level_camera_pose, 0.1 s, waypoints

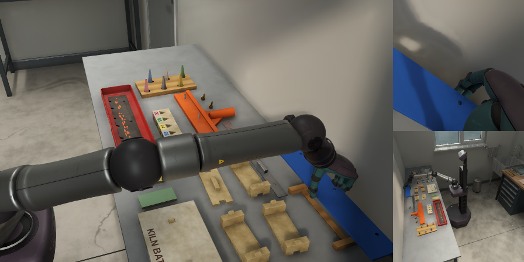R 333 642 692, 0 100 1, 94 0 33, 66, tips 15 6 124, 23 87 125, 6 87 125, -10 43 56, -22 42 51. Base. Camera 1578, 1 56 83, 100 -1 0
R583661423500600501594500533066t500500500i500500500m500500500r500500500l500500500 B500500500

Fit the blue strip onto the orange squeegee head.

R578652426500600500595500533050t500516499i500491500m501492499
